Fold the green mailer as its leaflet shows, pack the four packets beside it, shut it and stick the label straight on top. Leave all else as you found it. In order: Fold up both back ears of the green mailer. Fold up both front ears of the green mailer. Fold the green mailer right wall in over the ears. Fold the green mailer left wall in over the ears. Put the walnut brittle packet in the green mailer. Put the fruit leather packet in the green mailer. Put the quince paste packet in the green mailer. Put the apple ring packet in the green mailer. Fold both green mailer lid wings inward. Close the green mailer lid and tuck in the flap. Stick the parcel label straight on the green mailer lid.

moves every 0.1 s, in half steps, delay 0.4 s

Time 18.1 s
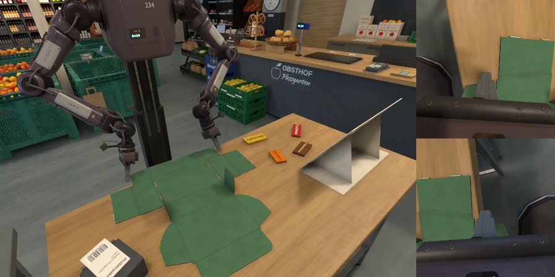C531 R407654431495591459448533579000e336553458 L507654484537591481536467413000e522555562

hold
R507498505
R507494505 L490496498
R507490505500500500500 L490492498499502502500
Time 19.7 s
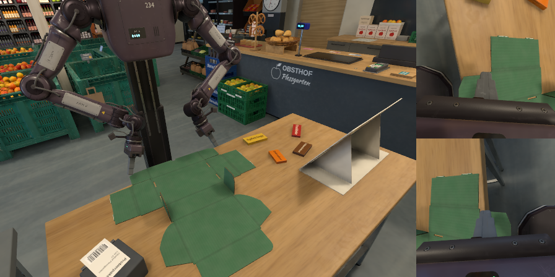C531 R410645433484587453444532577000e341553451 L504645482548587486532468411000e524555555

R514510508506500491500 L488510493496500509500
R517502511502500494500 L482502491498500506500
R513500510502500494500 L481500493496500505500
R508498507502500494500 L488498497496500505500
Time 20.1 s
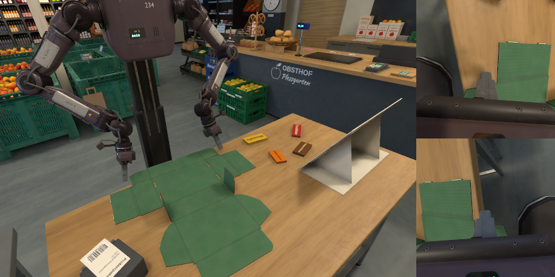C531 R405652430497591459449534579000e332552461 L509653485535591479537466413000e521554566

R508484507503500493500 L490484498495500507500
R513468510507500488500 L485468494493500512500
R519460512509500482500 L480460492491502518500
R519458512510500480500 L480458492490500520500
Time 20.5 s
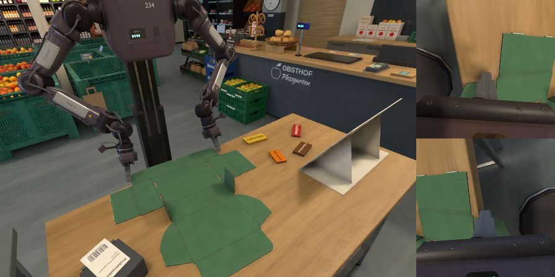C531 R408654432502593462451534580000e332553463 L506654483530593477539466414000e520555567

R524458516508500486500 L473458487492500514500
R533462520 L466462482
R546470525 L454470475
R557478531 L443478471
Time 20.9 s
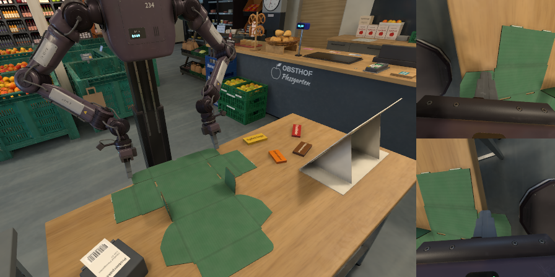C531 R411648433510594466454534582000e329550464 L503649482522594472542466416000e520553571

R560490534501500498500 L439490469499500504500
R558502534503500493500 L441502470495500507500
R556518533506498490500 L442518473494500509500
R552530531506498490500 L448530473494500510500
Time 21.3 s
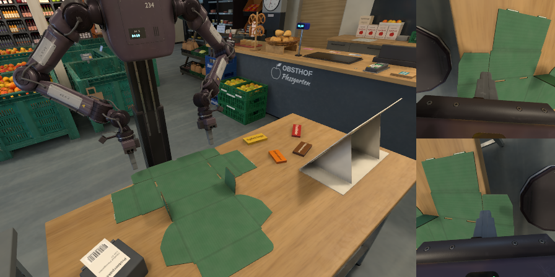C531 R418640437516594470457534583000e328550465 L496640478516594469544466417000e519554572

R540542524506500490500 L457542479493500512500
R528548516505500487500 L469546486493500512500
R515542512 L483540493
R506528507 L492530499
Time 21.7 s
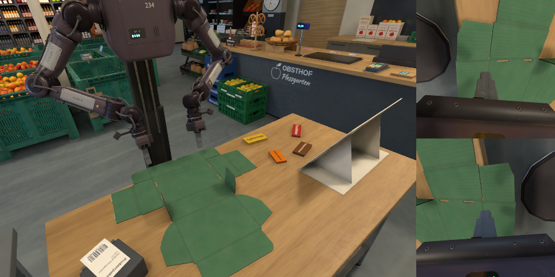C531 R431641444521594472458534584000e336557467 L483641471512594467545466418000e514560566

R501516503 L496516500
R499506502 L499506502
hold
R499494502 L499496502
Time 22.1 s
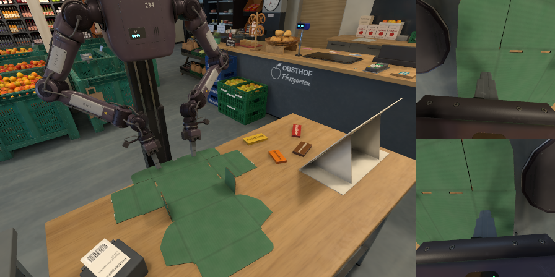C531 R438651448527593476460534585000e341561468 L476651468505593464548466419000e510563562

R496474499499500504500 L503474503501500496500
R491450496497500507500 L508450507505500493500
R480438492494500509500 L520438514506500491500
R465436484494500510500 L531434519504500489500
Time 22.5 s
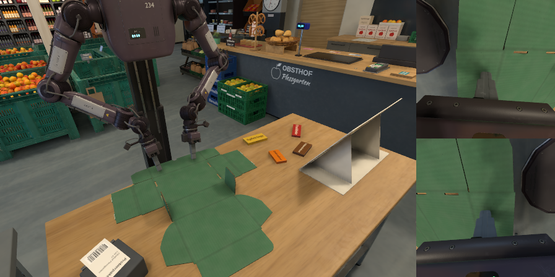C531 R439653448527593475460534585000e343562469 L475653467505593463548466419000e509564561

R457434479493500512500 L541434523505500487500
R457440479493500512500 L542440523507500488500
R473464487 L528464517
R491488496 L509488506
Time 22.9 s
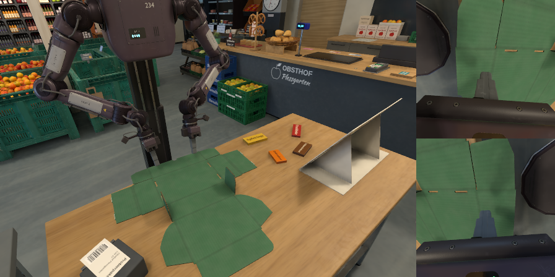C531 R436644447523594473458534584000e339560467 L478644469508594466546466418000e512562564

R500498500
hold
hold
hold
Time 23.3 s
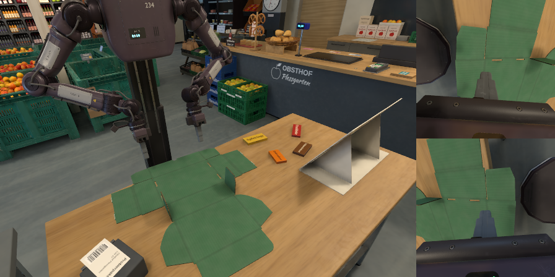C531 R428632443517594470456535583000e333555466 L485632473516594469544466417000e515558569

R464518483498502506500 L536518523502500494500
R429538463496502509500 L574538540506500491500
R418546457494500510500 L587544545506500490500
R422548458494500510500 L582546543504500489500
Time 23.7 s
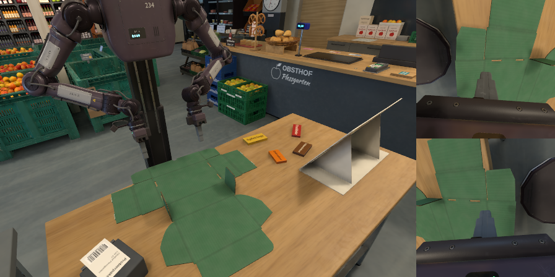C531 R428632442516594470456535583000e333555467 L486632473516594470544466417000e515558569

R438562467493500512500 L566562535505500487500
R457572479492500514500 L546574525507500488500
R478546489 L523548513506500491500
R494514498 L507514505
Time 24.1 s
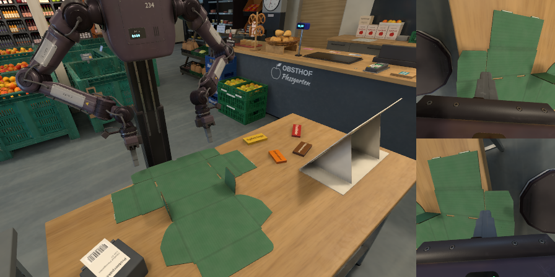C531 R416639436511594467454534582000e328550465 L499639479521594473542466416000e519554572

hold
hold
R533484513501500496500 L498500499501500498500
R568472525505500493500 L500502496501500496500
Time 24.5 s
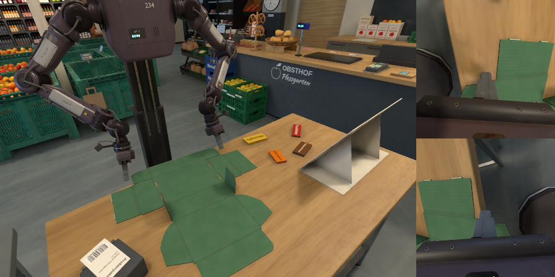C531 R406651430503593463452534581000e330551463 L510652485529593477539467414000e521553570

R583476531506500491500 L503502493502500494500
R583486535504500489500 L504502495502500494500
R581496539504500489500 L502500494501500496500
R581500539506500490500 L500500494501500496500
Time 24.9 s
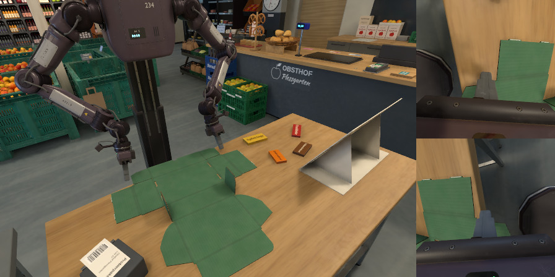C531 R409650432504593463452534581000e331552463 L510652485530593477539467414000e521553569

R581500539506500491500 L500500496502500494500
R580504538504500491500 L500500496502500494500
R573520538504500489500 L500502494502500494500
R562536533506500491500 L500502494502500494500
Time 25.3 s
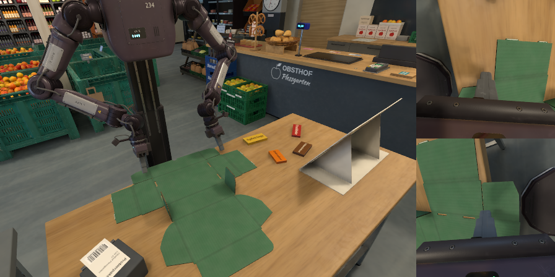C531 R427647439511594467455534582000e339559465 L511652483533592479538466414000e521555567

R536534518 L496504494502500494500
R510524508501500498500 L493506497
R497512501 L494502500501500498500
hold
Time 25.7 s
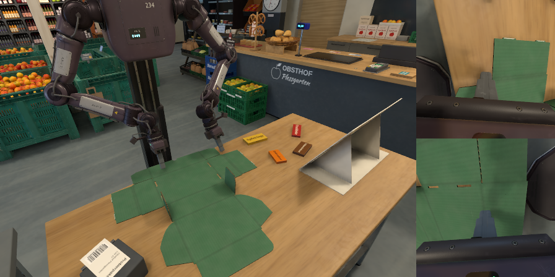C531 R445650447518594471457534584000e351566467 L511653482536591480536467413000e520556564

hold
hold
hold
hold
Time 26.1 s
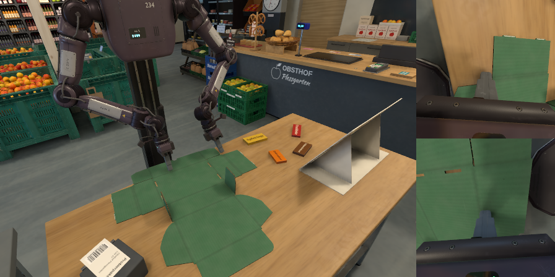C531 R450654449520594472458534584000e356568468 L510654481539590481535467413000e520557561

L499500497
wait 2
L491500494501500498500
L484500492501500496500
L486500492
hold
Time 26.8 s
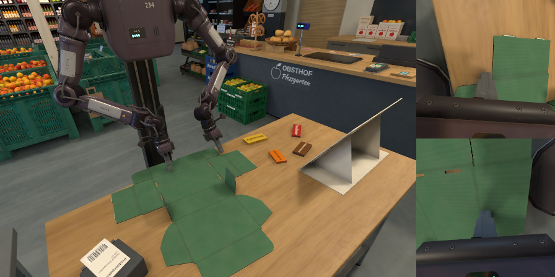C531 R450654449520594472458534584000e356568468 L510654480539590481535467412000e520557561

hold
L489496496
L489492496500500500500
L487486495501500498500
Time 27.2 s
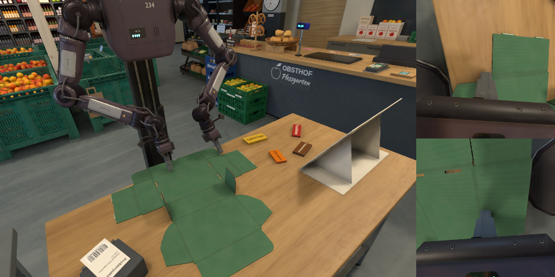C531 R450654449520594472458534584000e356568468 L509654480541589483535467412000e520558559

L485480494501502496500
L484476492502502494500
L484474492502502494500
L480472490503502493500
